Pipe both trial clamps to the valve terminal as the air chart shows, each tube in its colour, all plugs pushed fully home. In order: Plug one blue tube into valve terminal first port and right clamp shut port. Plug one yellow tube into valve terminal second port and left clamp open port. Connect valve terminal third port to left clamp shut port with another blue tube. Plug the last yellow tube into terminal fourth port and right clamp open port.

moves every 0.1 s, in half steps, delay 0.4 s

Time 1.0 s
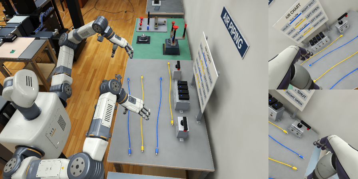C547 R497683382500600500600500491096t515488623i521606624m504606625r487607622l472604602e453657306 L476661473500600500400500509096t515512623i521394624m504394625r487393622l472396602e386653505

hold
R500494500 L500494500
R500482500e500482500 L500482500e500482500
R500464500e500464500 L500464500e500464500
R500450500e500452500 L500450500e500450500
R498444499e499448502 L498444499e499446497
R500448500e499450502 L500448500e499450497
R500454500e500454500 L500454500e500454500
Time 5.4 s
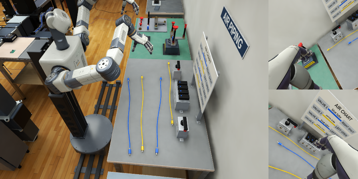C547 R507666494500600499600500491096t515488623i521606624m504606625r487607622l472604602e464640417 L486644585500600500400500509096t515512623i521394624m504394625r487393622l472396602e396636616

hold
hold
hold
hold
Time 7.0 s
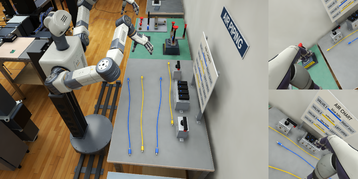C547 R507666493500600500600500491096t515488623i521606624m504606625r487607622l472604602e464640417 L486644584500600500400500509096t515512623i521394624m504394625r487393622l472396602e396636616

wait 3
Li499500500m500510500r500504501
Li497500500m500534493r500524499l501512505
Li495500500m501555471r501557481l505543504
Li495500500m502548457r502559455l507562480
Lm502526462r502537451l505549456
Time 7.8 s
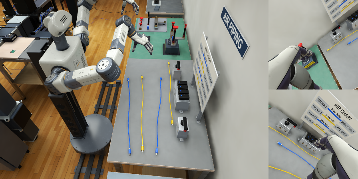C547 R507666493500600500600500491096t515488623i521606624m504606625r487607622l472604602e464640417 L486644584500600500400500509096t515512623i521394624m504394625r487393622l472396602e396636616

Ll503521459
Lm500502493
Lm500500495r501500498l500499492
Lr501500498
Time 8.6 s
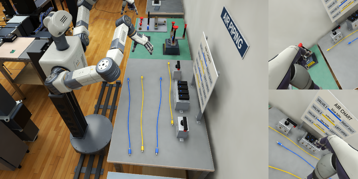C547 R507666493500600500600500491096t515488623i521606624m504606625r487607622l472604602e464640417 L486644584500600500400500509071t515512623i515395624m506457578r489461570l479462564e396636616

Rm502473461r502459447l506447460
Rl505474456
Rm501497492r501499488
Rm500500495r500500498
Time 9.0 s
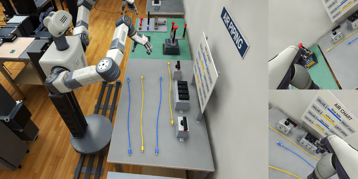C547 R507666493500600500600500491085t515488623i518605624m504571617r488581621l473591608e464640417 L486644584500600500400500509072t515512623i515395624m506456574r490460567l479461560e396636616

Rm500500496r500500498
Rl500500498 L500502502
Rr500500498 L503506506500498500500
Rr500500498l500500498 L507512515
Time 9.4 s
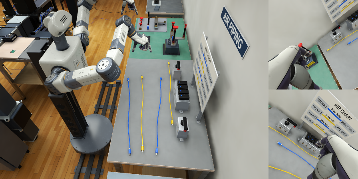C547 R507666493500600500600500491071t515488623i515605624m506543578r490540569l479538565e464640417 L486644584500600500400500509072t515512623i515395624m506456574r490460566l479461560e396636616

L512522523498496498500
Rl500501499 L517532533496494498500
L522542538496492498500e516546517
Rl500501499 L526550544496490500500e520558518
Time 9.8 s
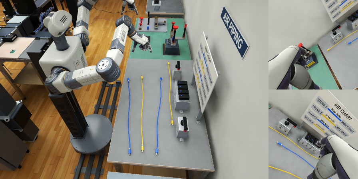C547 R507666493500600500600500491072t515488623i515605624m506543574r490540568l479538562e464640417 L486644585500600500400500509072t515512623i515395624m506456574r490460566l479461560e396636616

L532562545496488500500e524566518
L536574547496488500500e526572516
L538584545496488500500e529576511
L542594540498488502500e533586509
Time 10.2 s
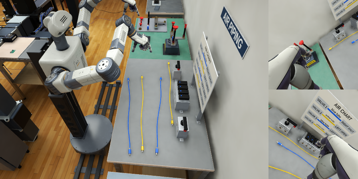C547 R507666493500600500600500491071t515488623i515605624m506543574r490540566l478539560e464640417 L489650591501600498400501505072t515512623i515395624m506456574r490460566l479461560e398643619

L545606532498488504500e536592503
L550614522498490504500e542596498
L553622509498490504500e547608488
L556624493500492504500e548608479
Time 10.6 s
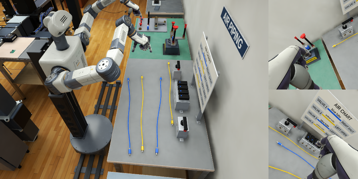C547 R507666493500600500600500491071t515488623i515605624m506543574r490540566l478539560e464640417 L496664600501600494400501496072t515512623i515395624m506456574r490460566l479461560e403658622

L556630477501494506500e553606469
L557630461503496506500e554604459
L559628444504496504500e560602448
L560622432508498503500e559600438
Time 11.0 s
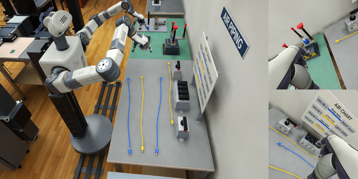C547 R507666493500600500600500491071t515488623i515605624m506543574r490540566l478539560e464640417 L506687605499600492401498489072t515512623i515395624m506456574r490460566l479461560e412678621

L557614422514502505500e562594428
L554606415518506504500e561586418
L552596407524508504500e560576410
L550584405528510503500e557566404
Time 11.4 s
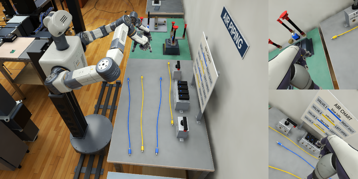C547 R507666493500600500600500491071t515488623i515605624m506543574r490540566l478539560e464640417 L518713598495600493401494485072t515512623i515395624m506456574r490460566l479461560e423699614

L547570401532512503500e557556400
L541554400536512503500e553546399
L537536398538514503500e549536399
L531520399538514501500e543528400
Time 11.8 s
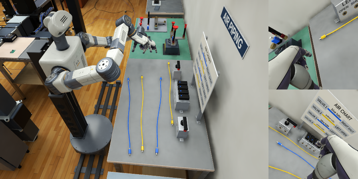C547 R507666493500600500600500491071t515488623i515605624m506543574r490540566l478539560e464640417 L528733584492600503401492487072t515512623i515395624m506456574r490460566l479461560e435717597

L527504401538514499500e535520404
L523492401536514495500e530514407
L518484408534512495500e524508415
L514478412530512493500e521504422
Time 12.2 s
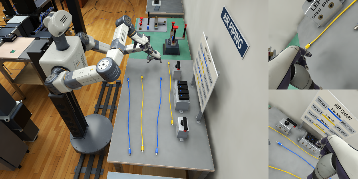C547 R507666493500600500600500491071t515488623i515605624m506543574r490540566l478539560e464640417 L537746565490596526401492493072t515512623i515395624m506456574r490460566l479461560e447727577

L509474419528510493500e518502430
L506472429523508492500e513500441
L502474440519506492500e509498449
L502476452516506495500e508496459
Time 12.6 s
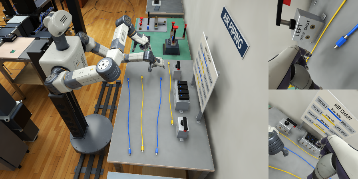C547 R507666493500600500600500491071t515488623i515605624m506543574r490540566l478539560e464640417 L543746543496585553400494502072t515512623i515395624m506456574r490460566l479461560e453729558

L501482466512504497500e505496471
L502488478506502497500e504498482
L501494490
hold
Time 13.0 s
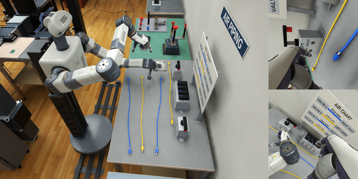C547 R507666493500600500600500491071t515488623i515605624m506543574r490540566l478539560e464640417 L545740529504575566400499507072t515512623i515395624m506456574r490460566l479461560e456729545

hold
hold
R500502502502500502500
R499506506506500503500
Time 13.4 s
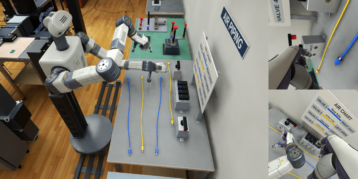C547 R507666493500600500600500491071t515488623i515605624m506543574r490540566l478539560e464640417 L545737524506571570400500509072t515512623i515395624m506456574r490460566l479461560e457729541

R497512512513498509500
R494518521521498512500e505516489
R490522527530498517500e505520484
R485524536538498525500e506528481
R482524542547500530500e508538477
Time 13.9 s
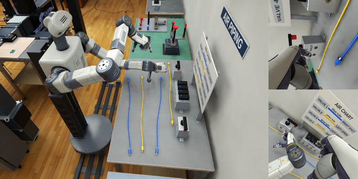C547 R507667494499600502600501491071t515488623i515605624m506543574r490540566l478539560e464641417 L545737524506571570400500509072t515512623i515395624m506456574r490460566l479461560e457729541

R480518546555504535500e510546475
R477508550562506542500e510556475
R476496548569510550500e507562471
R482480544575514555500e503564464
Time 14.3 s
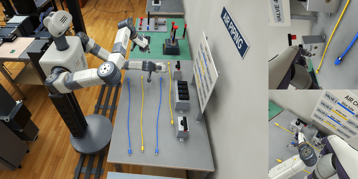C547 R504671500487597521599515494071t515488623i515605624m506543574r490540566l478539560e465645414 L545737524506571570400500509072t515512623i515395624m506456574r490460566l479461560e457729541

R489464537582520565500e501574462
R504446522585524571500e497580462
R522434504588528580500e493582463
R548426479590532586500e486586461
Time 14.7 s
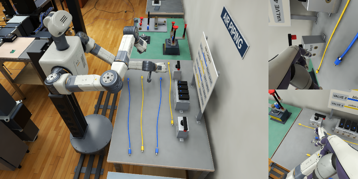C547 R499672511464573558590543502071t515488623i515605624m506543574r490540566l478539560e467656409 L545737524506571570400500509072t515512623i515395624m506456574r490460566l479461560e457729541

R574428449593538594500e480588458
R601440416594542600500e472592454
R624462384594542606500e466588455
R641496354594544608500e460588457
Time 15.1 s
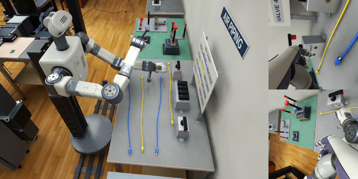C547 R498662518455518587568571521071t515488623i515605624m506543574r490540566l478539560e467670402 L545737524506571570400500509072t515512623i515395624m506456574r490460566l479461560e457729541

R653536325595546612500e452588458
R649584304597548614500e446586459
R633630291595550614500
R606664295588552606500
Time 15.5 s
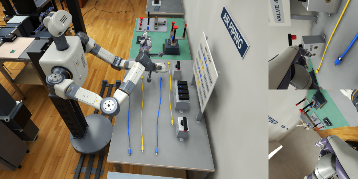C547 R519644503503435576521575563071t515488623i515605624m506543574r490540566l478539560e462687393 L545737524506571570400500509072t515512623i515395624m506456574r490460566l479461560e457729541

R575664312576556587500
R547634339558560563500
R525592355546564544500e475550514
R509566355543566536500e482544520
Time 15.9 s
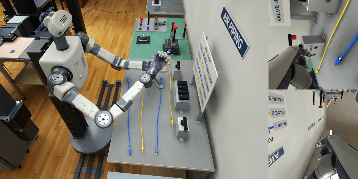C547 R548654469568431523504535593071t515488623i515605624m506543574r490540566l478539560e451703384 L545737524506571570400500509072t515512623i515395624m506456574r490460566l479461560e457729541

R493558354545566530500e484542524
R477566356547564530500e482540526
R461574363547562528500e482538526
R448578376545560528500e482536526
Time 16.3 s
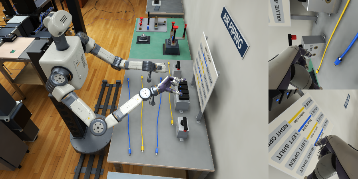C547 R564688426591485461539494592071t515488623i515605624m506543574r490540566l478539560e443715383 L545737524506571570400500509072t515512623i515395624m506456574r490460566l479461560e457729541

R440580393541556526500e484534524
R435580408538552525500e484530522
R432578420534550523500e484526520
R432572434530546523500e486522519
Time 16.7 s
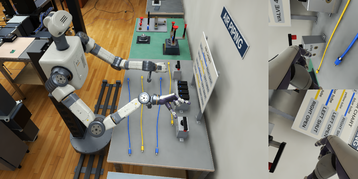C547 R561700399569516429572482567071t515488623i515605624m506543574r490540566l478539560e439723387 L545737524506571570400500509072t515512623i515395624m506456574r490460566l479461560e457729541

R433566446528540522500e488520517
R440556459524534518500e487518513
R447546469519528514500e489514511
R456536478515524511500
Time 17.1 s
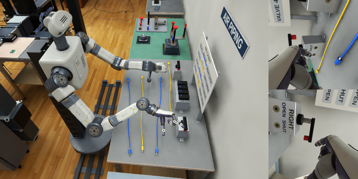C547 R546720375530551419595485526071t515488623i515605624m506543574r490540566l478539560e435729390 L545737524506571570400500509072t515512623i515395624m506456574r490460566l479461560e457729541

R466526485511518509500
R479518490507512507500
R491510495
hold
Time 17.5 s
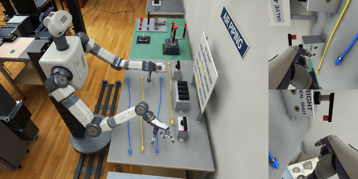C547 R532733366503567425600495500071t515488623i515605624m506543574r490540566l478539560e432733393 L545737524506571570400500509072t515512623i515395624m506456574r490460566l479461560e457729541

R500500500
hold
hold
R500512500t500506502i500488502 L502514500t500494502i500512502
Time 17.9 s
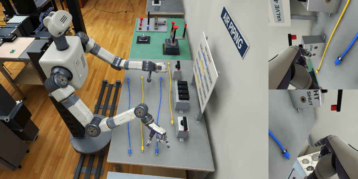C547 R527737364493571429600500491071t515488623i515605624m506543574r490540566l478539560e431734394 L545737524506571570400500509072t515512623i515395624m506456574r490460566l479461560e457729541

R500528500t500512501i500482498 L506530499502502500500t500488501i500517498
R498550500i500485496 L510550499i500515496
R500560500t500510499i500487486 L512560499t500490499i500513486
R500556502t500509494i501489485 L512556499t500491494i501512485
R500538500t500512488i501490489 L508540499t500488488i501511489
R500520500t501512484i502490496 L504520500t501488484i502510496
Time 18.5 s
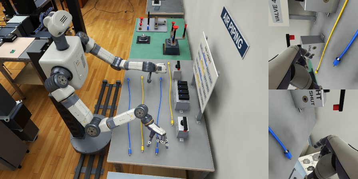C547 R526740364493571429600500491060t515494625i515593625m506543574r490540566l478539560e430735394 L545740524507571570400500509060t515506625i515406625m506456574r490460566l479461560e457729541

Rt501511487i501491499 Lt501489487i501506499
Rt501511493i501495499 Lt501489493i501505499
Rt500510498i500497500 Lt500490498i500503500
Rt500503499i501494498m500500499r500500499l501500499 Lt500497499i501507498m500500499r500499499l500500499
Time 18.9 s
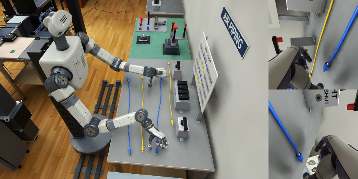C547 R527749364493571429600500491039t516506621i516578610m506543574r490540566l478539560e427737395 L548749523507570571400500510039t516494621i516422610m506456574r490460566l479461560e455731540

Rt500497500i500499500m500501500r500501500l501500500 Lt500503500i500501500m500500499r500499500
Rt501501500m500500501 Lt501499500m500500501
R500504500t500504499i500498499m500500499l500500499 L500504500t500497499i500502499m499500500
R500516500502504504500t500502500i500501500m500499500l500499500 L502516500500502504500t501489497i502510496m500500497r500500497l501500498
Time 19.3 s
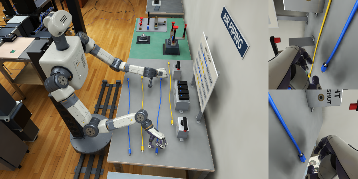C547 R526751364493570429600500491018t517523606i517569607m506543574r490540566l478539560e427738395 L548751523507570571400500510019t517477606i517431607m506456574r490460566l479461560e455731540

R502532500503506506500t500501500m500500501l500499500 L502530498501504508500t500499500i500500501m501500500r500501500l500500501
R504540500503506506500m500500501l500500501 L504540498499504508500t500501501i499496502m500500501l500500501
R502540500501504506500t500501500i500501501 L504540498499504506500m500500502
R500530500 L502530500
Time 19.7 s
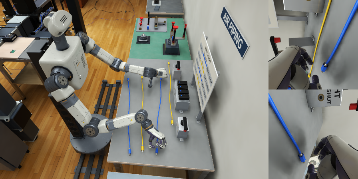C547 R526751364493571429600500491017t517523606i517567607m506544574r490540566l479539560e427738395 L548751523507570571400500510017t517477606i517433607m506457574r490459566l478461559e455731540

R498518500 L500518500i500499500
R498508500r500499500
hold
hold
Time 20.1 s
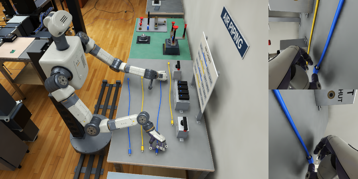C547 R527758364488571431599504487015t517526606i517568607m506543575r490541566l479539560e428738397 L548758523505571570401495512014t517474606i517433608m506457574r490460566l478461560e454732539

Rt500503500i500496500 Lt500497500i500503501
R500504500t500505500i500495500 Lt500495500i500504501
R500502500 L500502500i500505500
R500500500i501495500 L498500500i500505500
R496490500i501495500 L494492501t500498500i500505500
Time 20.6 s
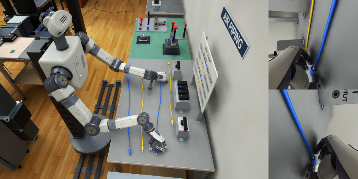C547 R527760364488571430599504487014t517526606i517568608m506543575r490540566l478539560e428738397 L548760523506571570401495513014t517474606i517433607m506457574r490460566l478461560e454732539

R490478501500496500500t500501500i500495500 L488480501500504500500i500505500
R474468502500490500500t500502500i500495500 L474468502500510500500t500503500i501505500
R452466506500486500500t500503500i500495500 L452464504502514500500i501505500e476518542
R428470509500482500500t501504500i501495500 L428470505502518500500i501505500e465524561
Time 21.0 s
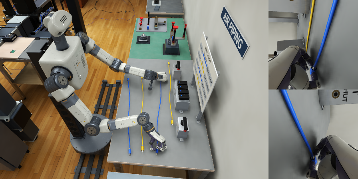C547 R527760364487571431599505487008t517530606i518564608m506543574r490540566l478539560e428738397 L548760523506571570401495513008t517470606i518436608m506457574r490460566l478461560e454732539

R413476512500476502500i501495500 L410476504500522502500i500505500e452530569
R409482512500474502500t500503500i500495500 L408482502500524502500e446530565
R417482514500472502500t500503500i500497500 L416482500500526502500t500496499i500503498m500500499l500500499
R445482515500468500500t500503500 L441482493502530502500t500496500i500502499m500500501l501500500
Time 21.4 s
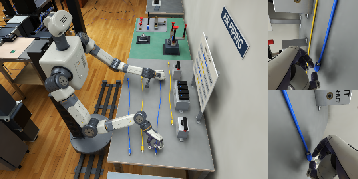C547 R522754365491571430600505493002t517533606i518557608m506543574r490540566l478539560e423740394 L543754523510571570402495519006t517471606i519443608m506457574r490460566l478461560e451735544

R475480514498464500500t500504500 L471480487502534502500t500495500i500502500m500500501
R509478515498462502500t500504500 L502478480500536502500t500496501
R536476515500462502500t500505500 L526478476500536502500t500495500
R556474515500460502500t500502498i501496498m500500499l500500499 L542476472500536500500t500495500
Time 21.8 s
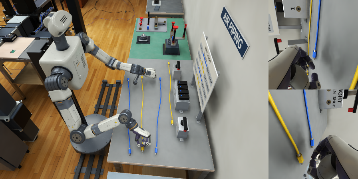C547 R505750367504571430599505510000t518537606i519552608m506543574r490540566l478539560e405743386 L526750524522571567407495535004t517471606i519447608m506457574r490460566l478461559e441740557

R562478514500460502500i501496498m500500497r500500498l501500498 L547476470500538500500t500495500
R564480520500460500500r500500497l501500497 L547478464500538502500t500495500
R561482527502460500500m500500497r500500497 L544484456500538502500t500495500
R557488535502460500500m500500497r500500497l500500498 L539490446500538500500t501497498i501504498m500500499
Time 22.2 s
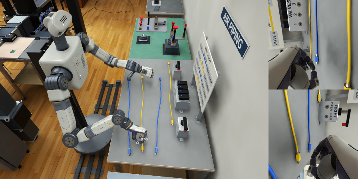C547 R505745371522570432593506536000t517540607i519552609m506543574r490540566l478539560e400740379 L525745520537570561418494557000t517465607i519449608m506457574r490460566l479461559e440739563

R554492539500460500500r500501498l500501498 L535492441500538500500i501503498m500500497r500499498l500500498
R552496543500460500500 L532494437500538500500r500500497
R550496546500460500500m500501499r500501499 L532496435498540500500m500500497l500500497
R550498546500460500500r500501499 L532498435498540500500m500500497r500500497
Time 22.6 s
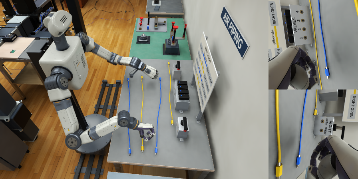C547 R518741376539570441579507560000t517539606i520551608m506543571r490540564l479539557e408733373 L535741512551570550436492577000t517460607i519448608m506457575r490460566l479461559e446734564

R550500546500458500500 L532498437500538500500l500499498
R552506537500460500500i500498499 L535506445500538500500m500499498
R549516528500462500500 L538518454500538500500t500498499r499499499
R548530518500464500500 L541532468500536502500
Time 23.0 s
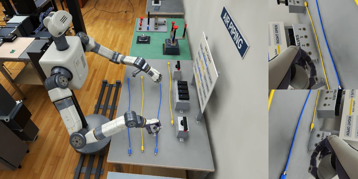C547 R530740384554570453560508580000t517539606i520551608m506544569r490541561l479540555e416728372 L542740499562570535459492591000t518460606i520449608m506457571r491460563l479461557e452729561

R545540508500466500500 L541542482500532502500
R542542500500470502500 L539542492500528500500t500499499
R536534497500474500500i500499499 L534536495498524500500
R524520498500482500500 L524520498498518500500i500501499
